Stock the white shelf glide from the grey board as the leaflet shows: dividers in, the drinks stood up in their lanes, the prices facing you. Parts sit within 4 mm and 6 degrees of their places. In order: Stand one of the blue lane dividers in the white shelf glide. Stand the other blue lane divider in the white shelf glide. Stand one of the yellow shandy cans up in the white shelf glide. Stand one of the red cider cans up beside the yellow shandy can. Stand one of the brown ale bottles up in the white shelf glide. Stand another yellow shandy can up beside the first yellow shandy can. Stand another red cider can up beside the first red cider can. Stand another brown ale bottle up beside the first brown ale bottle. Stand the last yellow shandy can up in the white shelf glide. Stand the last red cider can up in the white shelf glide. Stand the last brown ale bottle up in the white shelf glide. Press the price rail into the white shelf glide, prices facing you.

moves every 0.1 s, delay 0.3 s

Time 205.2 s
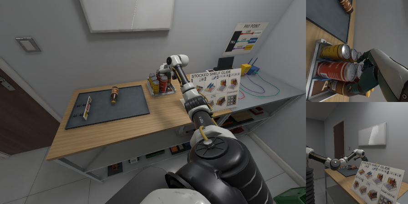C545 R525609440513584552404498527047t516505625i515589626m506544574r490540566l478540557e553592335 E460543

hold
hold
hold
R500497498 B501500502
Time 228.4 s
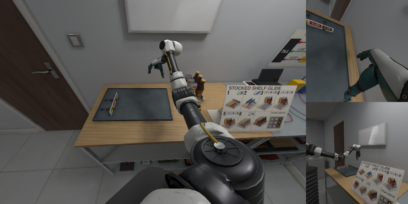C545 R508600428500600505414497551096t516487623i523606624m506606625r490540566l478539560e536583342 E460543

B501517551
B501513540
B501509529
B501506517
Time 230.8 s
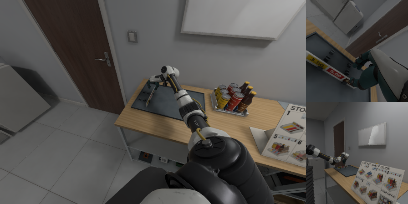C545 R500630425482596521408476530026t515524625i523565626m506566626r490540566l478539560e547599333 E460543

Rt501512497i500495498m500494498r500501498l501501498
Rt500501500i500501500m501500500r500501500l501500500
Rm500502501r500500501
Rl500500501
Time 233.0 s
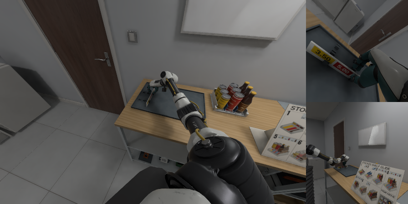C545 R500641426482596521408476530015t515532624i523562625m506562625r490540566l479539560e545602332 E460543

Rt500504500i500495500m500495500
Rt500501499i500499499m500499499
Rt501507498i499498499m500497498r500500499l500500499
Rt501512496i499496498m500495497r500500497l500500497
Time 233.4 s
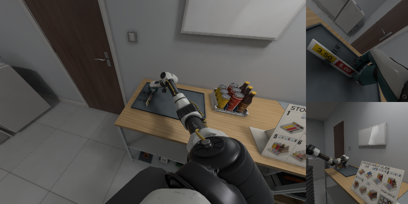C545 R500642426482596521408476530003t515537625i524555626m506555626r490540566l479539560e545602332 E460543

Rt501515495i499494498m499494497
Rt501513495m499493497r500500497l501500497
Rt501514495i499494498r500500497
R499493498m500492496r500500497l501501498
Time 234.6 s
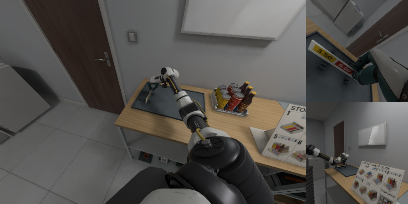C545 R500630424482596521408476530000t515539624i524553625m507553625r490541558l479540553e547600332 E460543

R497498488r500502499l500501499
hold
hold
hold
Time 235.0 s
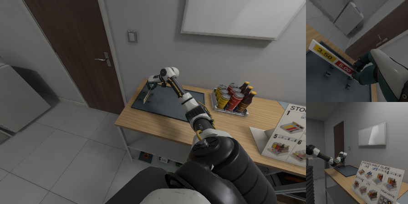C545 R497625416482596521408476530000t515539624i524553625m506553625r490542556l478541552e555602329 E460543

hold
B499500497
B496499487
B492499473
B487498460
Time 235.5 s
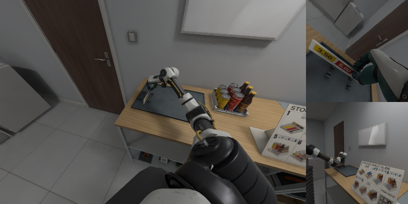C545 R497625416482596521408476530000t515539624i524553625m506553625r490543556l478542551e556602328 E460543

B483497447
B480497438
B478497430
B477497427
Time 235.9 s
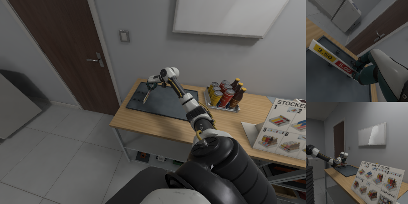C545 R498625416482596521408476530000t515539624i524553625m506553625r490543556l478542551e558602327 E460543

B476498427
B477498429
B479497432
B481497440
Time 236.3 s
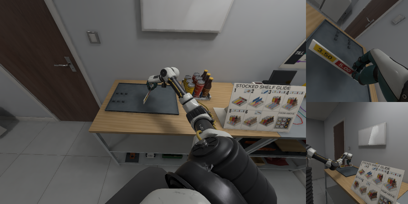C545 R497625416482596521408476530000t515539624i524553625m506553625r490543556l478542551e559602326 E460543

B484498451
B489499464
B493499477
hold
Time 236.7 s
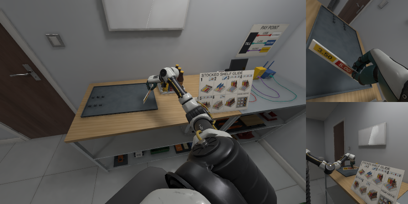C545 R497625416482596521408476530000t515539624i524553625m506553625r490543556l478542551e555602329 E460543

hold
B500500500
R504499502501503501500
R511499503502507502500
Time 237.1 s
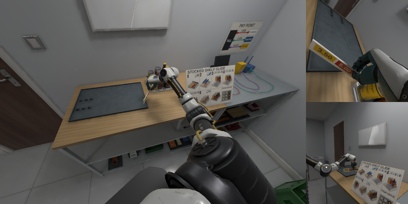C544 R497624416481596521408476530000t515539624i524553625m506553625r490543556l478542551e555602329 E460543

R517500505503511503500
R520502508504514504500
R522503510505516505500
R523503510505517505500
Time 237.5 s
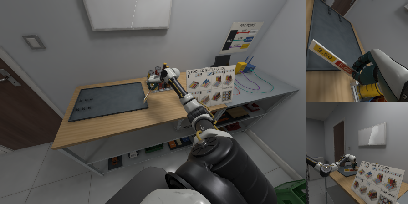C545 R499625417481596523409474534000t515539624i524553625m506553625r490543556l478542551e559602327 E460543

R523502510505517505500
R523502511504517505500
R523503511505517505500
R523503511505517505500
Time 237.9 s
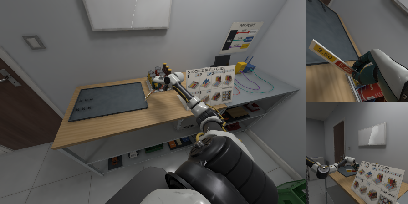C545 R508627422482593533421466551000t515539624i524553625m506553625r490543556l478542551e568601323 E460543

R522503510505516505500
R522503510505516505500
R522503510505517505500
R522502511505517505500
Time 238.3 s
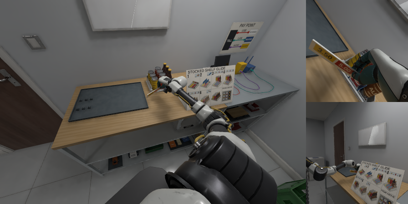C545 R518628428484589543438457566000t515539624i524553625m506553625r490543556l478542551e574602319 E460543

R522503510504516505500
R520503510504515504500
R515502508504512503500
R510500505503509502500
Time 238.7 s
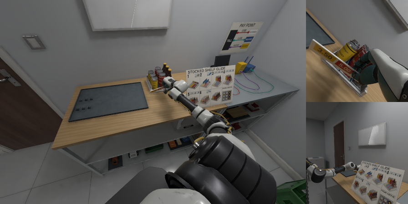C545 R527630433488585552458449575000t515539624i524553625m506553625r490543556l478542551e574605315 E460543

R506499502502505501500
hold
hold
R499498498500500500500
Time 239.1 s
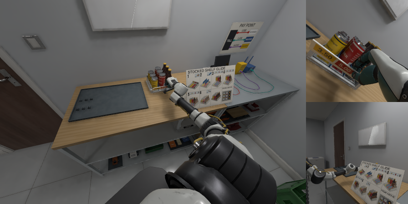C545 R535631437494582557474443578000t515539624i524553625m506553625r490543556l478542551e571608315 E460543

hold
R499499502
R498502508
R496503512
R495502512
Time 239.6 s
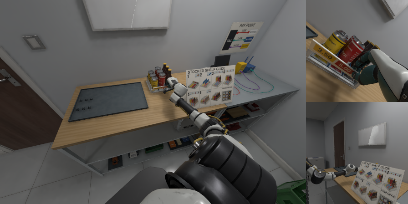C545 R535632437495581558476443578000t515539624i524553625m506553625r490543556l478542551e571609314 E460543

R496500511
R497500508
R498501505
R499503501
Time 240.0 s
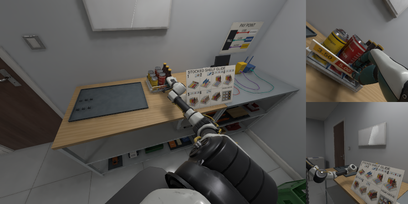C545 R534633442494582558476443578000t515539624i524553625m506553625r490543556l478542551e564611317 E460543

R499503499
R499501498
R498501498
R497501498
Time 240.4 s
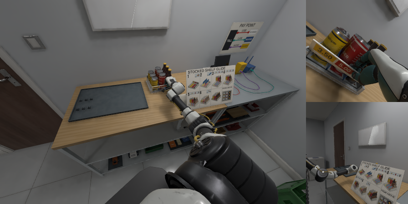C545 R533635445494582558476443578000t515539624i524553625m506553625r490543556l478542551e559611320 E460543

hold
R498500499
R498501500
R499502501
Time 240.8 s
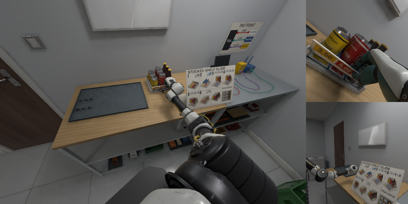C545 R533636445495581558476443578000t515539624i524553625m506553625r490543556l478542551e558612320 E460543

hold
hold
R500503500
hold
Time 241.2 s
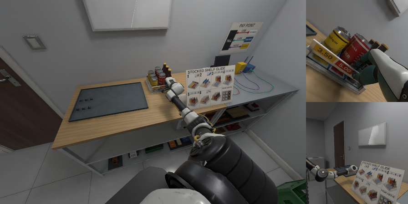C544 R533636445495581558476443578000t515539624i524553625m506553625r490543556l478542551e558612320 E460543

hold
R499502499t501510497i499495498m499495498
R500501498t500503499i499498499m500498499
Rt500499500i500501500m500501500
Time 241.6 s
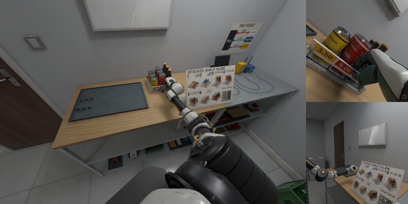C544 R533636446494581558476442578000t515539624i524554625m506554626r490543556l478542551e557612320 E460543

R500500497t500496500i500503500m500503500
Rt500494500i500504500m500504499
Ri500505499m500506499r500498504l500499504
Ri499504499r500499504l500499503
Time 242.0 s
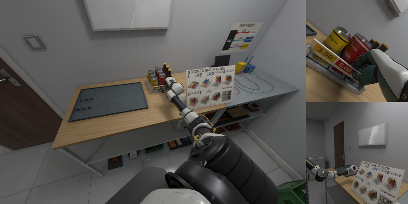C545 R533636445494581558476443578002t515539624i524556626m507556626r490543556l478542551e558612320 E460543

Ri500502500r500498507l501498506
Rm500502500r500500504l500499503
Rr500501503l500500503
Rr500500502l500500502
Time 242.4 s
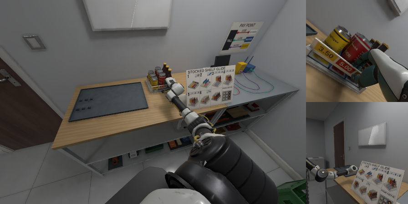C545 R533637445495582558476443578012t515533624i524561625m506561625r490542559l478541554e558612319 E460543

R500494497
R501488495m500500501
R502487492500501500500r500499501l501500501
R503490489500502499500m500498500
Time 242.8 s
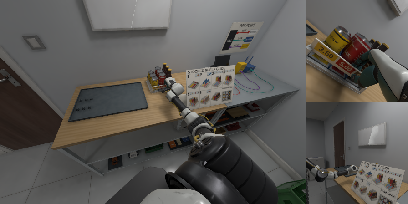C545 R533636445494582558476443578013t515533624i524561625m506562625r490541564l478540558e558612319 E460543

R503495487500502499500r500499501
R503500487501502499500r500500501
R502503491501502499500
R500505497
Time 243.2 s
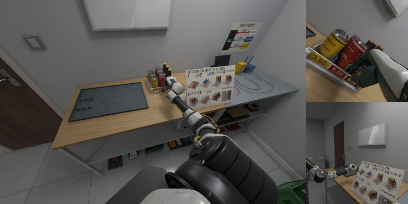C545 R534633442496582558477443579013t515533624i524561625m506561625r490540565l479539559e562611318 E460543

R498505503
R497503506
R497503506
R498504504
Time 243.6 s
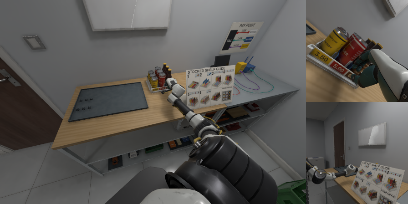C545 R534635440498581558478443579013t515533624i524561625m506561625r490540566l479540559e565612316 E460543

R499506502
R499506501
R499507500
R499507499
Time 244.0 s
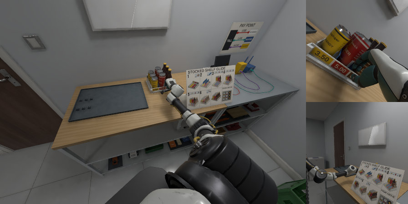C545 R534637442498581558478443579013t515533624i524561625m506561625r490540566l479540559e561613317 E460543

R499505499
hold
hold
hold
